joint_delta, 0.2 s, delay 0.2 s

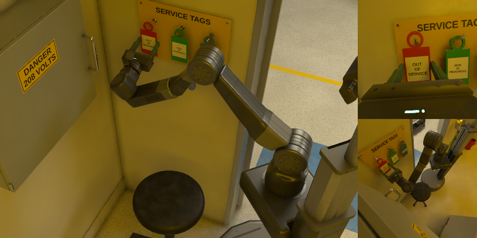R joints -46 57 65 -101 99 -59, 651 325 1195, 69 -69 24, -71 -71 0, 69. Torso joints 467. Camera -685 728 2167, 65 -26 -71, -37 -93 1

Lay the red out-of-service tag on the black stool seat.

R477503496511519494497
